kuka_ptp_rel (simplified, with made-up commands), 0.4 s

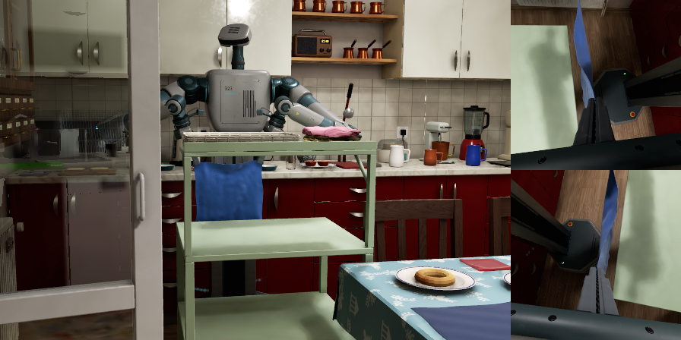R joints 42 56 -42 130 -85 98 -23, 397 -235 1048, -22 34 -92, 97 1 -23, 2. L joints 55 30 -59 129 85 -96 2, 394 37 1049, -22 -35 -91, -97 1 23, 2. Torso joints 840. Base. Camera 2793 -467 1301, -97 20 -12, 20 98 1

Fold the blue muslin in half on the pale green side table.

R: PTP_REL {A1 -0.24, A2 -1.14, A3 -0.15, A4 -3.33, A5 -4.03, A6 -1.41, A7 -3.79}
R: GRIP(0.9)
L: PTP_REL {A1 0.18, A2 0.09, A3 -0.82, A4 -3.01, A5 -4.42, A6 0.78, A7 -4.00}
L: GRIP(1.0)
